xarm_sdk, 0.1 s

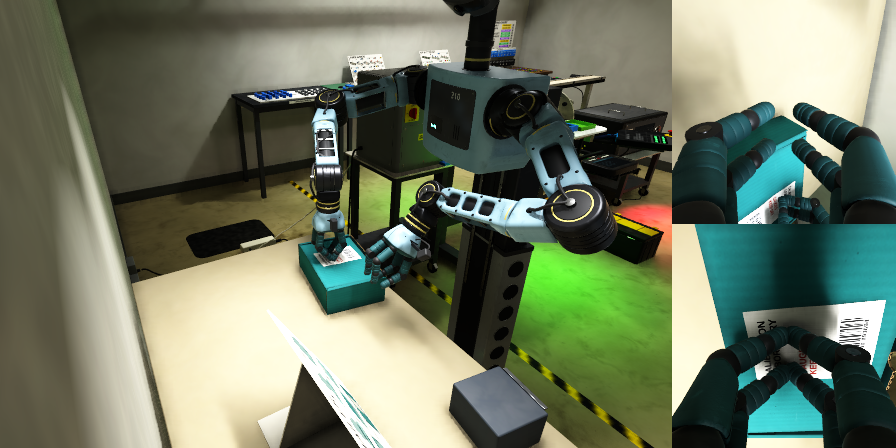R 442 -14 90, 2 1 -100, -100 -1 -2, 0, tips 19 -2 130, 19 7 131, -19 7 132, -19 -1 128. L 393 196 137, 62 1 -79, 79 0 62, 14, tips 18 15 131, 19 -15 131, -19 -15 131, -19 15 131. Base. Camera 748 928 689, -29 -84 -46, -94 33 -1
right.set_servo_cartesian([442.0, -14.1, 89.7, -179.1, 0.8, -89.6])
right.set_gripper_position(0)
right.move_thumb(18.6, -1.8, 129.5)
right.move_index(18.6, 7.5, 130.7)
right.move_middle(-18.6, 7.3, 132.0)
right.move_ring(-18.6, -0.5, 128.2)
left.set_servo_cartesian([393.4, 195.7, 136.9, 141.8, -0.4, 90.4])
left.set_gripper_position(105)
left.move_thumb(18.2, 14.8, 130.8)
left.move_index(18.6, -15.3, 131.1)
left.move_middle(-18.6, -15.2, 131.1)
left.move_ring(-18.6, 14.9, 130.9)
base.move(0.0, 0.0, 0.0)

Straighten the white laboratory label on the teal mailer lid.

right.set_servo_cartesian([409.4, -16.3, 81.2, -179.7, 0.3, -89.4])
right.move_thumb(18.6, 19.7, 116.0)
right.move_index(18.6, -26.0, 107.2)
right.move_middle(-18.6, -30.1, 105.1)
right.move_ring(-18.6, 29.0, 106.7)
left.set_servo_cartesian([394.4, 201.0, 138.3, 142.8, -0.5, 90.4])
left.set_gripper_position(106)
left.move_index(18.6, -15.0, 130.5)
left.move_middle(-18.6, -15.0, 131.1)
base.move(0.2, 0.0, 0.0)
